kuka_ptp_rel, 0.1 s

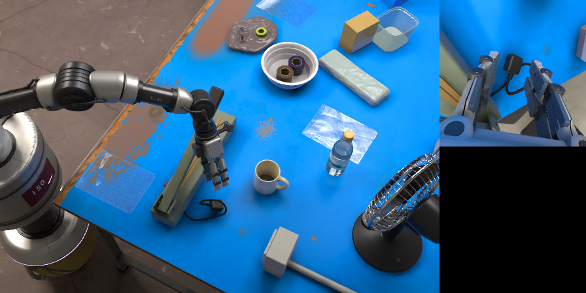R joints -24 66 50 -28 59 167, 696 184 112, 29 -31 -91, 71 -56 42, 46. Torso joints 8. Camera 954 -434 1376, -19 49 -85, 93 35 -1

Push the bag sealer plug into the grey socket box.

PTP_REL {A1 0.13, A2 0.30, A3 -0.25, A4 -0.01, A5 -0.10, A6 -0.09}
